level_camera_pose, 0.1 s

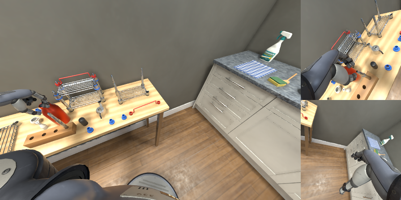R 503 255 86, 0 100 0, 10 0 100, 96, tips 15 -12 123, 21 106 124, 4 106 125, -13 107 122, -28 104 102. L -482 353 271, 3 100 7, -10 7 -99, 23, tips 15 -28 124, 24 -66 126, 6 -66 125, -10 -40 66, -21 -39 60. Camera 576, 0 74 68, 100 0 0
R626564272500600500510500600096t500500500i500500500m500500500r500500500l500500500 L380588318503600507490507401023t500500500i500500500m500500500r500500500l500500500

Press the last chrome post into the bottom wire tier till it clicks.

L380594318503600507490507401024t500499500i499500499
